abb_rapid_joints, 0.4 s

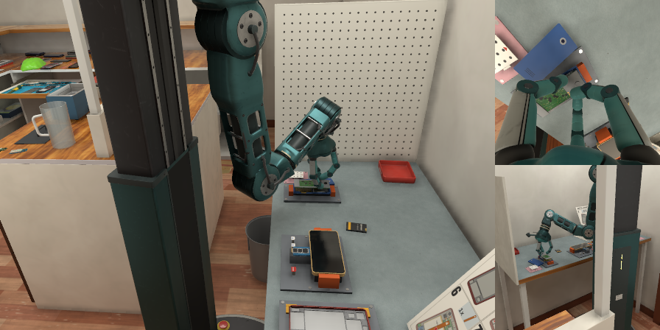R joints -58 2 116 29 -97 112, 244 313 59, 22 4 -97, 65 -75 11, 23, tips 0 -26 152, -3 -2 138, -25 14 153. Torso joints 701. Base. Camera 316 -682 629, -27 84 -47, 96 28 -4
MoveAbsJ [-57.6,2.5,116.4,29.4,-97.4,111.8], vmax, fine, tool0;
g_MoveTo 22.9;
Set_thumb [0.0,-26.5,151.9];
Set_index [-3.4,-2.0,137.9];
Set_middle [-24.9,14.4,153.0];
Set_torso [701.4];
Set_base [0.0,0.0,0.0];

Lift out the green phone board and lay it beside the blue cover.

MoveAbsJ [-57.5,3.0,117.4,29.5,-98.7,112.5], vmax, fine, tool0;
g_MoveTo 7.8;
Set_thumb [0.0,-1.1,138.6];
Set_index [-3.3,-1.9,137.8];
Set_middle [8.0,-4.6,131.0];
